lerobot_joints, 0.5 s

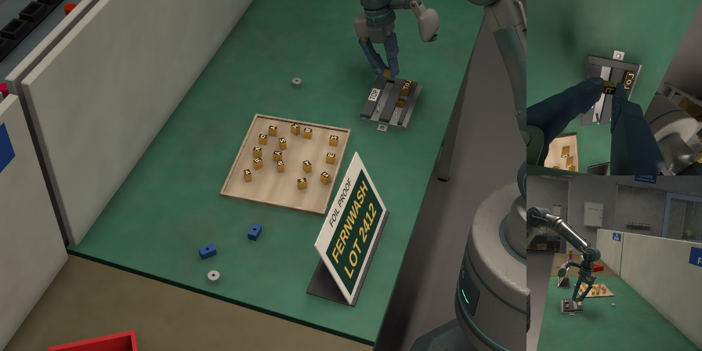R joints 56 34 89 -8 73 -119, 302 -461 73, -26 14 -96, -88 38 29, 18. Torso joints 39. Base. Camera 547 1064 1225, 3 -71 -70, -100 -2 -3
{"j1.pos": 55.7, "j2.pos": 33.7, "j3.pos": 89.0, "j4.pos": -8.5, "j5.pos": 72.6, "j6.pos": -118.6, "grip.pos": 20, "t1.pos": 38.9, "forward.pos": 0.0, "left.pos": 0.0, "turn_left.pos": 0.0}

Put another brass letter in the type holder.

{"j1.pos": 56.3, "j2.pos": 34.2, "j3.pos": 89.5, "j4.pos": -10.1, "j5.pos": 70.7, "j6.pos": -121.8, "grip.pos": 13, "t1.pos": 38.9, "forward.pos": 0.0, "left.pos": 0.0, "turn_left.pos": 0.0}
